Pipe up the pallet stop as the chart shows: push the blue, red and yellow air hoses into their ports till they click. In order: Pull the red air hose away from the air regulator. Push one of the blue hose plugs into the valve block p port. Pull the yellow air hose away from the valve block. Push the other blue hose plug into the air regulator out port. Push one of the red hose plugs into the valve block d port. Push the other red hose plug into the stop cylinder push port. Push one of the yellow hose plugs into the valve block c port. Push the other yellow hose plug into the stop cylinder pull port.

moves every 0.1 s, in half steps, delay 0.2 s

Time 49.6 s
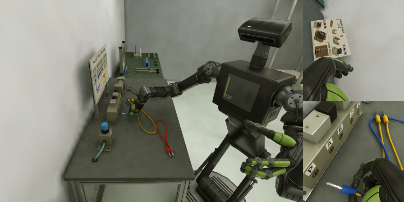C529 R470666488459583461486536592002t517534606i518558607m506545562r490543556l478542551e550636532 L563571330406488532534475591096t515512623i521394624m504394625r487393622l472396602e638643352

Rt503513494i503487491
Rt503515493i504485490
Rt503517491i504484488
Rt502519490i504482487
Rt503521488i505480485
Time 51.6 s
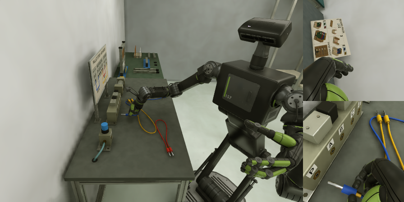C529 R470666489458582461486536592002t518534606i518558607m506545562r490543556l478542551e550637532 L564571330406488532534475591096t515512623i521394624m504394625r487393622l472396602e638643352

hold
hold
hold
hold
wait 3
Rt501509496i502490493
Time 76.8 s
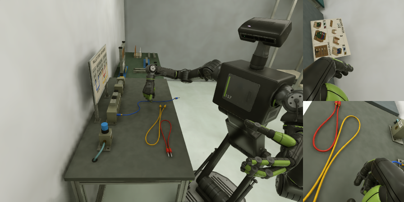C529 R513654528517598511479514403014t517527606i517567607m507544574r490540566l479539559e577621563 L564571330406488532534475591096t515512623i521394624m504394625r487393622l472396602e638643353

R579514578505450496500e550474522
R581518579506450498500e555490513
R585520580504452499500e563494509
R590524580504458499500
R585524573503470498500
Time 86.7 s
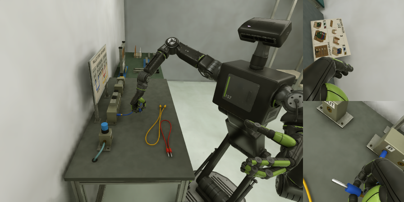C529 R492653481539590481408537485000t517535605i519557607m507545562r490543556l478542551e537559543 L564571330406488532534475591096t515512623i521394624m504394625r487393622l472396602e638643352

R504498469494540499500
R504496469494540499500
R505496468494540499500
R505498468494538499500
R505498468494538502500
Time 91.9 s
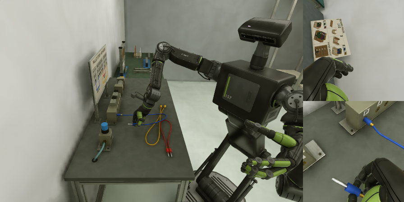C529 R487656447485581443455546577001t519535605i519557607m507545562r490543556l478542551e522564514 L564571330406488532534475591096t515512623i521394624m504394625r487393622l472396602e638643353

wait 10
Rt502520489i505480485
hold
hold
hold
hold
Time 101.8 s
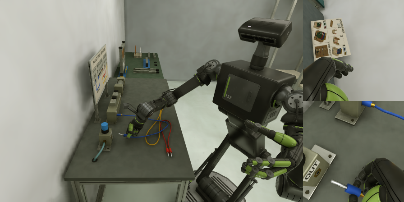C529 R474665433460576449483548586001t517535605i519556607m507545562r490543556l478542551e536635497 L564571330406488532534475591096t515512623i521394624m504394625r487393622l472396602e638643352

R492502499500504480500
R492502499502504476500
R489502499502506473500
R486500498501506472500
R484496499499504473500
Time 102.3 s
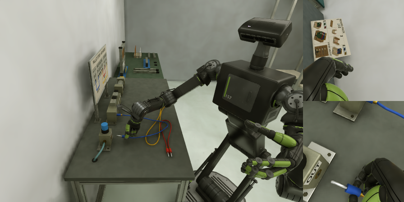C529 R471667432473583451494550587001t517535605i519556607m507545562r490543556l478542551e533631490 L564571330406488532534475591096t515512623i521394624m504394625r487393622l472396602e638643352

R483494501500504477500
R484494499501504484500
R486494501
R488496501
R491498502500500500500t505521487i504481487
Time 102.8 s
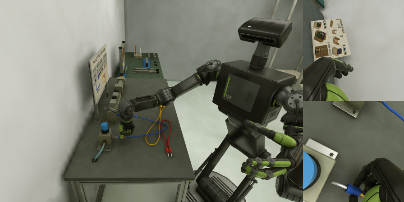C529 R467667431489587452507549587001t517535605i519556607m507545562r490543556l478542551e529622481 L564571330406488532534475591096t515512623i521394624m504394625r487393622l472396602e638643352

R494498502
hold
hold
R501496502
hold
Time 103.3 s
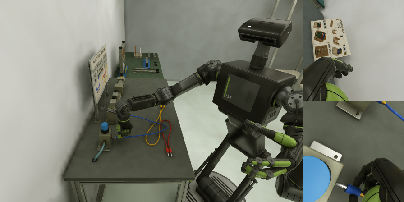C529 R465667431489587452507549587001t517535605i519556607m507545562r490543556l478542551e528621480 L564571330406488532534475591096t515512623i521394624m504394625r487393622l472396602e638643352

hold
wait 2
R492498499
R482496499
R479496499
R477494500
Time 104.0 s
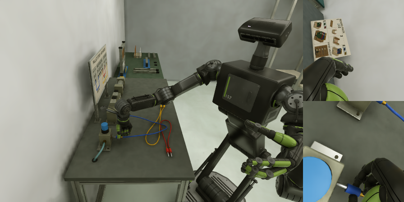C529 R464667431489587452507549587000t517535605i519556607m507545562r490543556l478542551e528619478 L564571330406488532534475591096t515512623i521394624m504394625r487393622l472396602e638643352

R483494501
hold
hold
R486496501
R479496499
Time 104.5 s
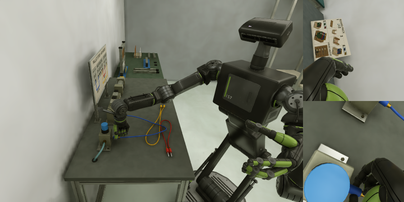C529 R461667430489587452508549587000t517536605i519557607m507545562r490543556l478542551e527616475 L564571330406488532534475591096t515512623i521394624m504394625r487393622l472396602e638643352

R476492501
R474488505t504519489i504480486
R474490505
R476488506
R484488505t505520488i505479484
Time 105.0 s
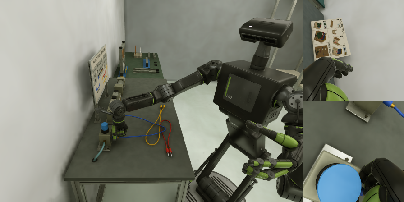C529 R458668429489587452508549587000t516539604i519554608m507546561r490543556l478542551e526610470 L564571330406488532534475591096t515512623i521394624m504394625r487393622l472396602e638643352

hold
R483488508t505521487i505479482
hold
hold
Rt506522486i505479481
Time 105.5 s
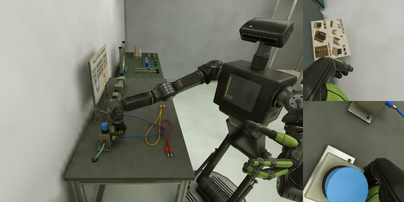C529 R457668429489587452508549587000t515541605i519551609m507547562r490543556l478542551e526608468 L564571330406487532534475591096t515512623i521394624m504394625r487393622l472396602e638643352

hold
R490490510
R499492511
R505492514t506522485i505479480
R510492513t506523483i505479480
R510490513
hold
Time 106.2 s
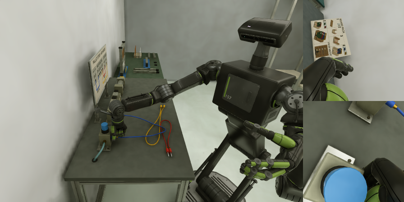C529 R458669430489587452507549587000t515541606i520549609m507546561r490543555l478542551e526613473 L563572329406488532534475590096t515512623i521394624m504394625r487393622l472396602e638643352

R509490511
hold
hold
R500492510t506524482
R493492511
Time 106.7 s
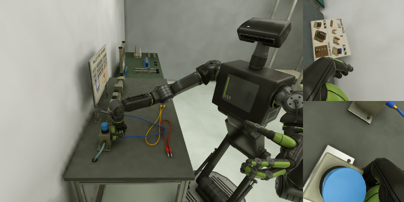C529 R458668430489587451507549587000t515541607i520548609m507546561r490543555l478542551e526614474 L563572330406488532534475591096t515512623i521394624m504394625r487393622l472396602e638643352

R485490509
R480490510
R481490512
hold
hold
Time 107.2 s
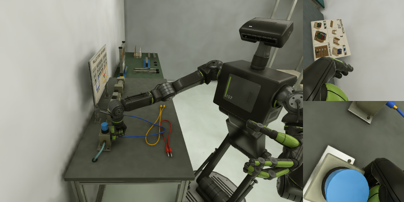C529 R457669430489587452508549587000t514541607i520549609m507546561r490543556l478542551e526608469 L565571330406487532534475591096t515512623i521394624m504394625r487393622l472396602e638643352

hold
hold
R493490511
R504490512
R507490512
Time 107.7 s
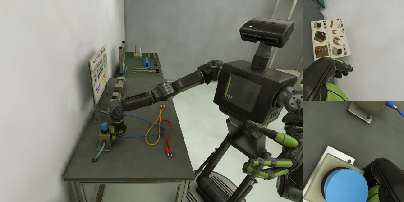C529 R457669430488587452507549587000t514541607i520549609m507546561r490543556l478542551e526610470 L564571330406488532534475591096t515512623i521394624m504394625r487393622l472396602e638643352

hold
hold
hold
Rt507523483i505480481
Rt505514496i502488495m500500502r500499502l500499501
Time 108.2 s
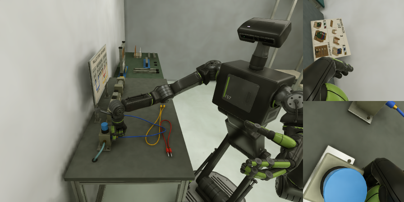C529 R458668430489587452507549587000t514541607i520548609m507546561r490543556l478542551e526613473 L563572330406488532534475591096t515512623i521394624m504394625r487393622l472396602e638643352

R503488513t502490513i497515513m500499506r500498506l501499503
R503486513t500469517i496537516m500498508r500497507l501498507
R503488513t499465513i497537511r500498508l501499505
R503492508t500471506i498529504m499500506
R506486508t500485501m499500506r500500502l500500502
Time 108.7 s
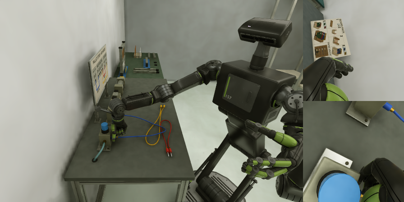C529 R458666432488587452507549587029t515517623i516579625m507544568r490540563l479539556e526613474 L564571330406488532534475591096t515512623i521394624m504394625r487393622l472396602e638643352

R510476513r500500501
R524462522500498500500t500498500r500500501l500500502e498518542
R542450528501492502500e500526558
R555450525506478505500
R559458517511464507500
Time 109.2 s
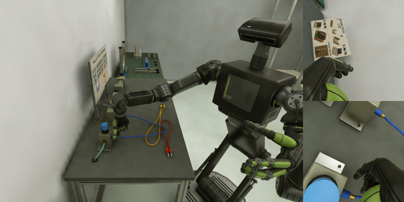C529 R463659436489587452505549587049t515503624i515591625m506544574r490540566l478540559e526618484 L564571330406488532534475591096t515512623i521394624m504394625r487393622l472396602e638643352

R561470506513456510500l501499501
R557478499511454511500e506514543
R557484499510454513500e502504549
R557488499508456514500e499494554
R559494497507456515500e497484558
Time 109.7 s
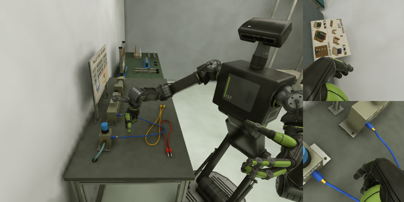C529 R479651438495591458466538586049t515503624i515591625m506544574r490540566l479539560e528623498 L564571330406488532534475591096t515512623i521394624m504394625r487393622l472396602e638643353

R557496499504456515500e494476558
R557496499502456516500e497476558
R559498497502456516500e502486549
R559498497501456514500
R559500497499454516500
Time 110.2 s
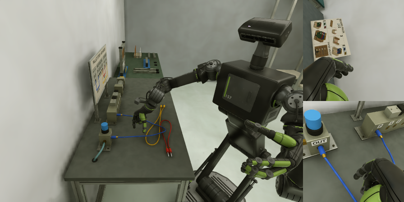C529 R495650437497592461429525565049t515503624i515591625m506544574r490540566l479539560e528618513 L564571330406488532534475591096t515512623i521394624m504394625r487393622l472396602e638643353

R557500499498456517500
R558504500495456516500
R557506499494456515500
R557510499494456515500
R556514500491456515500
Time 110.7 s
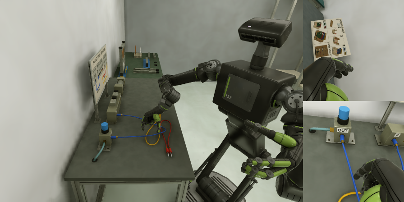C529 R511651437499591458405512529049t515503624i515591625m506544574r490540566l479539560e532618526 L564571330406488532534475591096t515512623i521394624m504394625r487393622l472396602e638643352

R556516500490456513500
R557520499490462510500
R554524498492470509500
R543522500494482505500
R528516501
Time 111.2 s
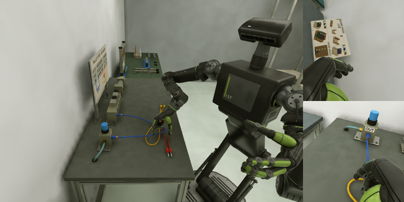C529 R526656436504587451400501493049t515503624i515591625m506544574r490540566l479539560e539617538 L564571330406488532534475591096t515512623i521394624m504394625r487393622l472396602e638643352

R516508501
R507502499500500500500
hold
hold
R498498494
R496498485502500503500
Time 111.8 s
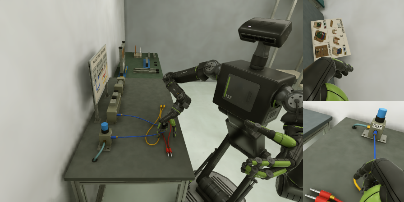C529 R530659436505587450401500490049t515503624i515591625m506544574r490540566l479539560e540619539 L564571330406488532534475591096t515512623i521394624m504394625r487393622l472396602e638643352

R493500472509500508500
R492502461517500512500
R491502449522500516500
R487500441525502519500
R488502439522502518500
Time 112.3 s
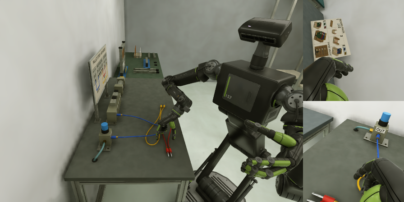C529 R528660429499591458401495490049t515503624i515591625m506544574r490540566l479539560e536626525 L564571330406488532534475591096t515512623i521394624m504394625r487393622l472396602e638643352

R487506441517500515500
R488522456509500508500
R492536476e503510475
R496534505500500500500
R500522526
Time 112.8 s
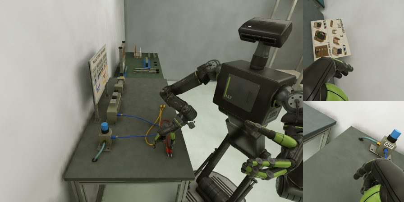C529 R524664415488595473402484489049t515503624i515591625m506544574r490540566l479539560e535632505 L564571330406488532534475591096t515512623i521394624m504394625r487393622l472396602e638643352

R508510529
R518502524
R525500516
R527500509
R526498505
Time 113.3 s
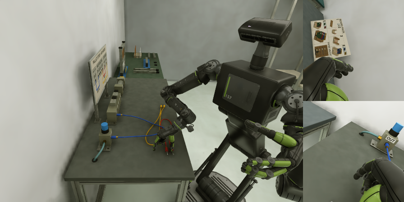C529 R526668420488595472402485489049t515503624i515591625m506544574r490540566l479539560e536633511 L564571330406488532534475591096t515512623i521394624m504394625r487393622l472396602e638643352

R524498502
R517498502
R512498503
hold
hold
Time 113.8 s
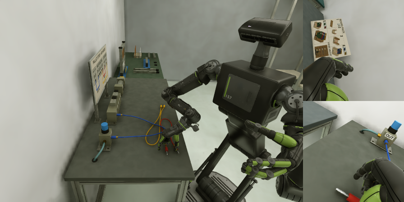C529 R531668420488595472402484489049t515503624i515591625m506544574r490540566l479539560e538635510 L564571330406488532534475591096t515512623i521394624m504394625r487393622l472396602e638643352

hold
R500500503499500498500t500505496i500492490
R498500507496502495500t501511489i501488482
R496502511495504491500t500512483i501489484
R495502514495504486500t500509486i501491491e496488518
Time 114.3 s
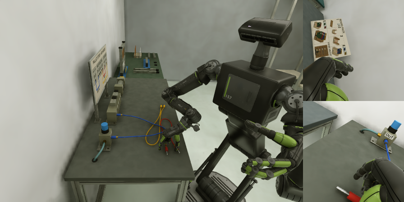C529 R532669421489595472402485489043t516506623i515584621m506544574r490540566l479539560e538635511 L564571330406488532534475591096t515512623i521394624m504394625r487393622l472396602e638643352

R495504514495504484500t500509492i501490498
R496502511493504485500t501509497i501494499
R497502510494504489500t501505499i501495500
R499500508497502492500i500497500
R499502506i500497500
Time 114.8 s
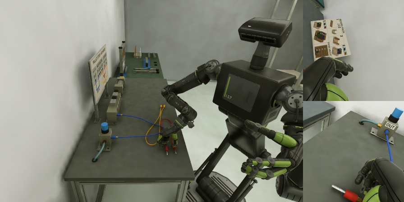C529 R531670423500594467400498494019t517522607i517570608m506544574r490540566l479539560e538633516 L564571330406488532534475591096t515512623i521394624m504394625r487393622l472396602e638643352

R500506503t500501500
R501512502t500504500
R501518502t500503499i501496499m500500499r500500499l500500499
R501520502t500503500i500499500m501500500r500501500l500501500
R502520503t500503499i501496499m500500499r500500499l500501499
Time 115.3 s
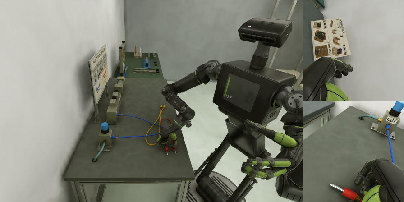C529 R530672424502594467400500494015t517525607i517568608m506544574r490540566l479539560e539633517 L564571330406488532534475591096t515512623i521394624m504394625r487393622l472396602e638643352

R502522503t500501500i500501500m500500501r500500501l500500501
R502526503
Rt499500501
R503524500
Rt498500501r500500499
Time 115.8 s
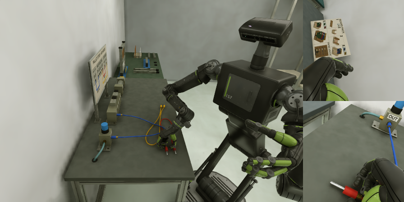C529 R530673424503594466400501494013t519527606i518566607m506544574r490540567l479539560e539633518 L564571330406488532534475591096t515512623i521394624m504394625r487393622l472396602e638643353

Rt497500501
Rt497499501
hold
hold
Rt497498501
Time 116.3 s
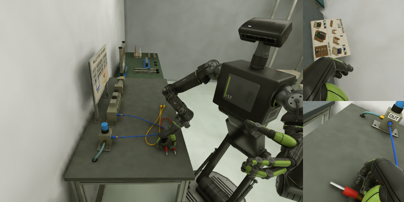C529 R530673424504594466400502494012t518528606i518567607m506544575r490540566l479539560e539633518 L564571330406488532534475591096t515512623i521394624m504394625r487393622l472396602e638643353

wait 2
R507520502t497498501
R508512504
R508500507t496498501
R504484512
R501468524496502505500e496482524
R501460537486500505500t500501500e501470553
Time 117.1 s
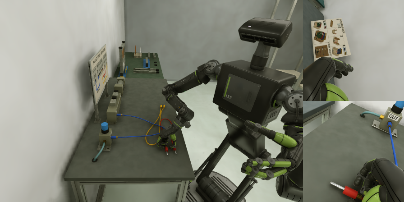C529 R530672425503594467400502494014t515526607i518567607m506544575r490540566l479539560e539633518 L564572330406488532534475591096t515512623i521394624m504394625r487393622l472396602e638643352

R502464544480500503500t503501499e510466571
R502472544478500502500e517466573
R500480536483500501500e514468560
R501488524488500501500e509476538
R501492514
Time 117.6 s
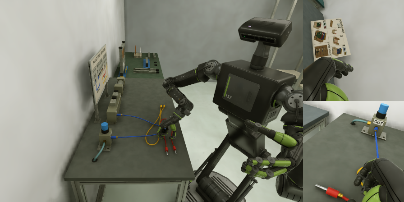C529 R530664435501588453400499495013t517527606i518567607m506544575r490540566l479539560e541624535 L564571330406488532534475591096t515512623i521394624m504394625r487393622l472396602e638643353

hold
hold
hold
R503498500504502502500t500495500i499505500
R503496500508502504500t498487505i497516507
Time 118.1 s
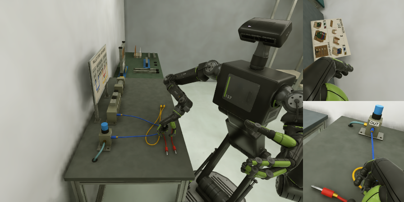C529 R530663436501587451400498495013t517527606i518567607m506544575r490540566l479539560e542622538 L564571330406488532534475591096t515512623i521394624m504394625r487393622l472396602e638643352

R502496499509500505500t498483513i497523517
R502498499509500505500t498481517i498516516
R502498499509502505500t501488512i500507509
R502498499509502505500i501502503
R502498499508502507500t500499502
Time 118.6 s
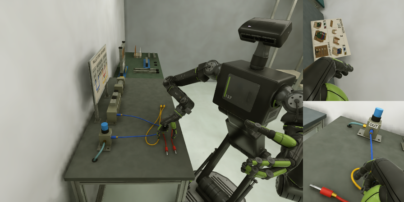C529 R530663436496591458400494496047t515505623i514589625m506544575r490540566l479539560e540625533 L564571330406488532534475591096t515512623i521394624m504394625r487393622l472396602e638643352

R504498499508502507500t500499501
R504496499509500505500
R502496499509500505500t499499500
R502498499509502505500
R502498499509502505500
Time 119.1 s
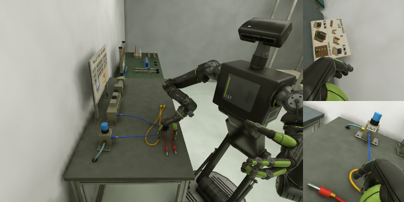C529 R530663436491593466401489496049t516503625i515591626m506544575r490540566l479539560e539628528 L564571330406488532534475591096t515512623i521394624m504394625r487393622l472396602e638643352

R503498500509502505500
R503498500509502505500
R502498499
R500498497
R497496492501500502500
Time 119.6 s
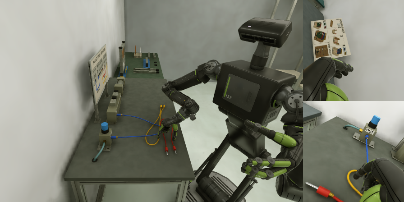C529 R530663436486595473401485497049t515503625i515591626m506544575r490540566l479539560e539630523 L564571330406488532534475591096t515512623i521394624m504394625r487393622l472396602e638643352

R495494484
R491492472
R486492460e486502460
R486494455
R485500458
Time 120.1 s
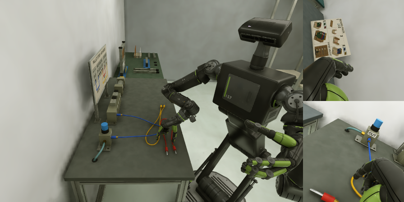C529 R528662430486595474401484497049t515503625i515591626m506544575r490540566l479539560e537631516 L564571330406488532534475591096t515512623i521394624m504394625r487393622l472396602e638643352

R489512473
R500522490
R511526501
R518520506
R523512507
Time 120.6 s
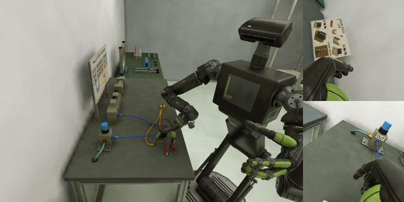C529 R526666423486595474401484497049t515503625i515591626m506544575r490540566l479539560e537634511 L564571330406488532534475591096t515512623i521394624m504394625r487393622l472396602e638643353

R528506506
R522502506
R514498505
R510498503
hold
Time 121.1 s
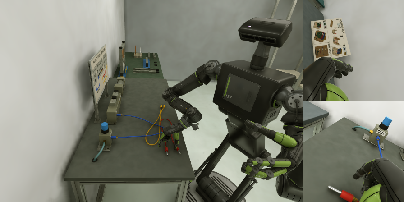C529 R532668424486595474401484497049t515503625i515591626m506544575r490540566l479539560e540636511 L564571330406488532534475591096t515512623i521394624m504394625r487393622l472396602e638643353

hold
hold
R500500503499498498500t501503497i500494493
R498502501498498497500t501508491i500491487
R497502502498498494500t501512483i501489482
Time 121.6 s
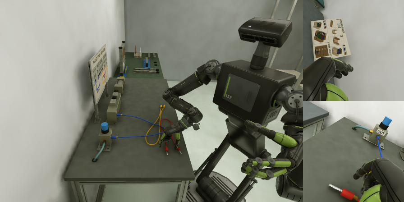C529 R532668424486595473401485496048t515503624i515589625m506544575r490540566l479539560e540636511 L564571330406488532534475591096t515512623i521394624m504394625r487393622l472396602e638643353

R495502504497500490500t500510485i501491488
R494504502496498488500t500510490i501490494
R494504502495498486500t501510496i501490499e492486516
R496502501495498486500t501506499i501495500
R496502501494498489500i500495500
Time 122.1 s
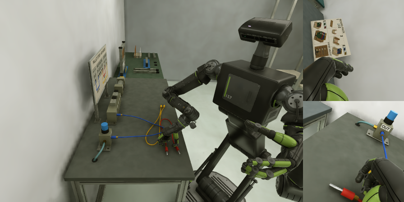C529 R531669424496595470400494495022t516520607i517572608m506544575r490540566l479539560e539634515 L564571330406488532534475591096t515512623i521394624m504394625r487393622l472396602e638643353

R497502502497498492500i500498500
R500502503499498496500
R501504502t500503500
R501506502t500501499i501498499l500500499
R501512502t500505498i501494498m500500498r500501498l500500498
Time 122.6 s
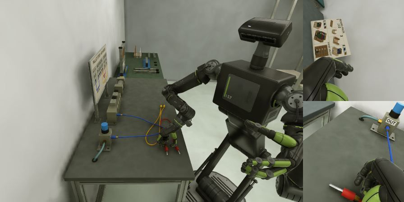C529 R530670424502595468400500493017t517524607i517568608m506544575r490540566l479539560e539633517 L564571330406488532534475591096t515512623i521394624m504394625r487393622l472396602e638643353

R501518502t500501499i500498499m500500499r500501500l500500499
R501520502t500505499i500496499m500500498r500500499l500500499
R501518502t500500501i499503501m500500501r500500501l500500501
R501512502
R501508502
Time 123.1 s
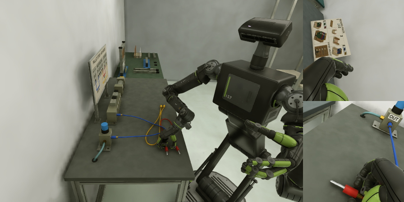C529 R530675424502595468400500493010t517528606i518564607m506543573r490540565l478539559e540634518 L564571330406488532534475591096t515512623i521394624m504394625r487393622l472396602e638643353

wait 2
Rt500498502i500501501
hold
Rt500503502i500496501
R501502502
R501498502t500504501i500495500
